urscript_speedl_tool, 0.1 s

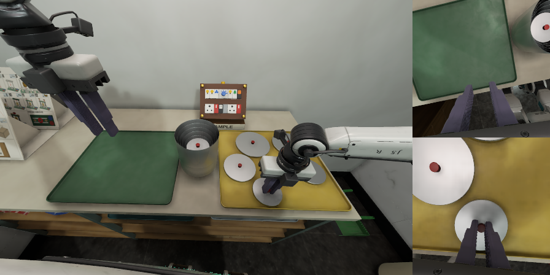R 221 480 207, 0 100 1, 100 0 -9, 14. L -258 238 257, 0 100 0, 100 0 -9, 32. Base. Head 6 46. Camera 506, 0 72 69, 100 0 0

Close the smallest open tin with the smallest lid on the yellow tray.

speedl(in_tool([0.000, -0.010, -0.110, 0.00, 0.00, 0.00]), a=5) # right
rq_move(255) # right
speedl(in_tool([0.000, 0.000, 0.000, 0.00, 0.00, 0.00]), a=5) # left
rq_move(192) # left
set_base([0.000, 0.000, 0.00])
set_head([0.00, 0.00])
